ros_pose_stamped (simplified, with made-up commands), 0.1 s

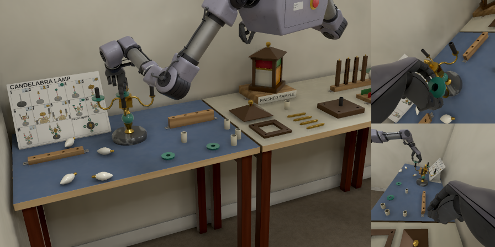R 395 -256 376, -21 25 -94, 66 75 5, 0, tips 15 41 124, 21 52 125, 5 49 125, -12 41 60, -27 39 55. L 506 383 262, 0 0 -100, -82 58 0, 51, tips 15 -14 124, 24 -81 126, 5 -79 125, -12 -42 56, -28 -39 51. Base. Camera -943 1234 831, 71 -58 -40, -65 -76 -5
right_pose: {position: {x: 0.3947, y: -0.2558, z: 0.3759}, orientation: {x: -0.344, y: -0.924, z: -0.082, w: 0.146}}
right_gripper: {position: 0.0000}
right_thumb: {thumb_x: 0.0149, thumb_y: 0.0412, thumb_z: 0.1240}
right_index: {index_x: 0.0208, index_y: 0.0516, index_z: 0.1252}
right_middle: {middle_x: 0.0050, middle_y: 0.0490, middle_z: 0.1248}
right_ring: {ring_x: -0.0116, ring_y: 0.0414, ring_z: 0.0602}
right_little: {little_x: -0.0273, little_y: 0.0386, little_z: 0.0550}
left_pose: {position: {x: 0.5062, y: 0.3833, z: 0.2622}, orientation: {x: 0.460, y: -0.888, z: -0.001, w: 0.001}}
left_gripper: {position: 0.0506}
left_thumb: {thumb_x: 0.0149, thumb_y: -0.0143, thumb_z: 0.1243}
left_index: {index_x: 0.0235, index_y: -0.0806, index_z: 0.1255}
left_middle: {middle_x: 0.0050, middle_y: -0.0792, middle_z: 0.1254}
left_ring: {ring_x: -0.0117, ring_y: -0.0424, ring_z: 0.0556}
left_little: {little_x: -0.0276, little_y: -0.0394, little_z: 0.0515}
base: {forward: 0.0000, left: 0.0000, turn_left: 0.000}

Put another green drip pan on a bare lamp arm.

right_thumb: {thumb_x: 0.0158, thumb_y: 0.0451, thumb_z: 0.1229}
right_index: {index_x: 0.0208, index_y: 0.0493, index_z: 0.1245}
right_middle: {middle_x: 0.0050, middle_y: 0.0487, middle_z: 0.1239}
right_ring: {ring_x: -0.0115, ring_y: 0.0414, ring_z: 0.0603}
right_little: {little_x: -0.0273, little_y: 0.0386, little_z: 0.0551}
left_pose: {position: {x: 0.5061, y: 0.3833, z: 0.2578}, orientation: {x: 0.460, y: -0.888, z: -0.001, w: 0.001}}
left_gripper: {position: 0.0359}
left_thumb: {thumb_x: 0.0152, thumb_y: -0.0241, thumb_z: 0.1233}
left_index: {index_x: 0.0237, index_y: -0.0765, index_z: 0.1251}
left_middle: {middle_x: 0.0050, middle_y: -0.0721, middle_z: 0.1242}
left_ring: {ring_x: -0.0116, ring_y: -0.0421, ring_z: 0.0562}
left_little: {little_x: -0.0273, little_y: -0.0395, little_z: 0.0514}
